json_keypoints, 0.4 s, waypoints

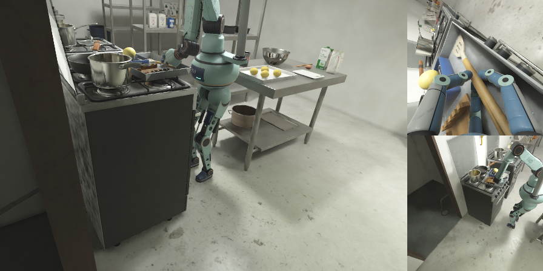R 367 52 950, 10 -85 -52, -7 52 -85, 11, tips 0 -14 146, 12 7 146, -10 6 147. Base. Camera 1076 1317 1314, -56 -67 -49, -80 60 10
{"arm": {"points": [355.5, 153.3, 1012.5, 368.4, 43.6, 963.2, 366.3, 59.6, 936.7], "thumb": [0.0, -14.2, 146.1], "index": [12.1, 7.0, 146.4], "middle": [-10.5, 6.4, 146.6]}, "base": [0.0, 0.0, 0.000]}

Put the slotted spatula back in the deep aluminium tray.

{"arm": {"points": [355.5, 152.5, 1013.3, 367.9, 46.0, 958.5, 366.6, 56.4, 941.6], "thumb": [1.0, 0.7, 138.6], "index": [-11.9, -7.0, 128.3], "middle": [13.1, -7.5, 128.6]}, "base": [0.0, 0.1, 0.000]}
